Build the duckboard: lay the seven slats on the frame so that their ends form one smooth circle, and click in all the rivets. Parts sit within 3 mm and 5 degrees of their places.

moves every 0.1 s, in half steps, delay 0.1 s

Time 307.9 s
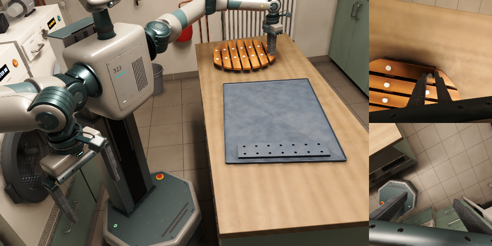C537 R432641370500600500444500417128e347572373 L605689640501600500530499405022e520612648

hold
L498494499
L498492499
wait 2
L498492499500500500515
hold
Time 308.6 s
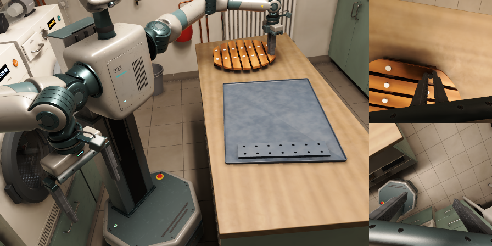C537 R432640370500600500444500417128e347572373 L605689640500600500530499405014e520612648

hold
hold
L497496501500500500540
L497476501500500500540
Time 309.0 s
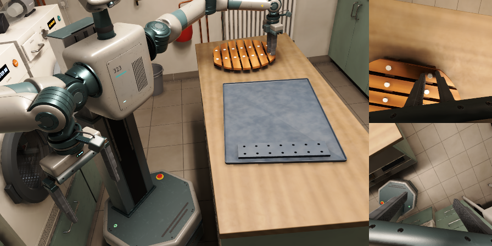C537 R432641370500600500444500417128e347572373 L605688640500600499530499405043e520612648

L497450498500500500540
L497420482500500500540
L498402461500500500531
L500400432
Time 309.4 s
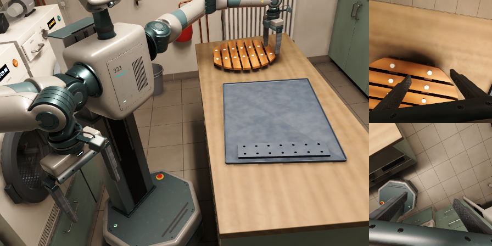C537 R432641370500600500444500417128e347572373 L605680639500600499530499405123e520611648

L501408411
L500424397
L500438394
L500454408
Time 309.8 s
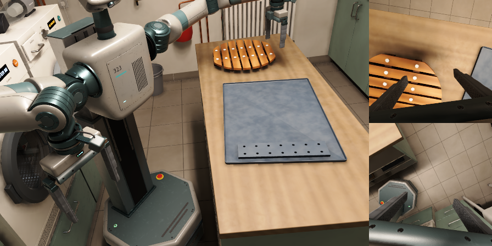C537 R432641370500600500444500417128e347572373 L605666624500600500530500405128e523611646

L498468431500500500500
L497482458
hold
hold
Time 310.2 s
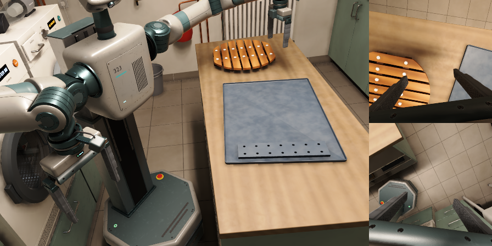C537 R432641369500600500444500417128e347572373 L605661613500600500530500405128e527613643

hold
hold
hold
hold
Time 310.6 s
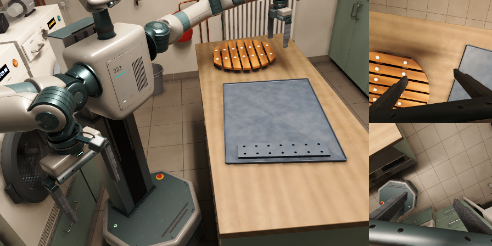C537 R432641370500600500444500417128e347572373 L605661613500600500530500405128e528613643

hold
hold
hold
hold
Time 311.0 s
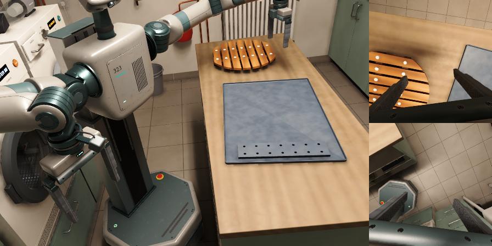C537 R432641370500600500444500417128e347572373 L605661613500600500530500405128e528613643

done
